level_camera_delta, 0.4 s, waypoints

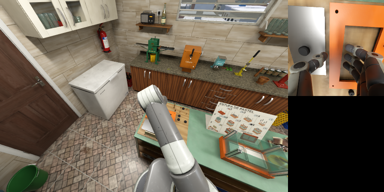R 145 883 535, 0 100 0, 37 0 93, 47, tips 0 -36 176, 30 34 178, 0 34 178, -30 34 178. Base. Camera 933, 0 72 70, 100 0 0

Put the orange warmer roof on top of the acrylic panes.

R503509508500500500501t500500500i500500500m500500500r500500500 B500500500
